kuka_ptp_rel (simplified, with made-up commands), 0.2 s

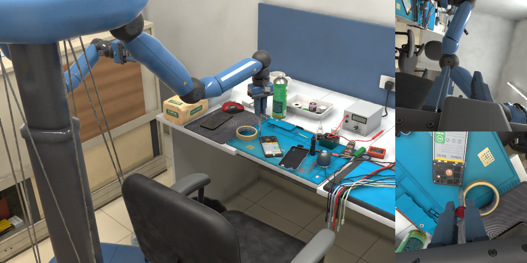R joints 48 31 74 0 -105 -79, 436 -616 880, 0 0 -100, -51 86 0, 16. L joints -14 22 87 92 -96 19, 473 -113 1097, -35 -94 -1, -1 0 100, 35. Torso joints 686. Base. Camera -1325 -737 1774, 85 19 -49, 19 -98 -4

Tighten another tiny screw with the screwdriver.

R: PTP_REL {A1 0.02, A2 -0.13, A3 0.32, A4 -0.03, A5 -0.26, A6 -22.34}
R: GRIP(0.5)
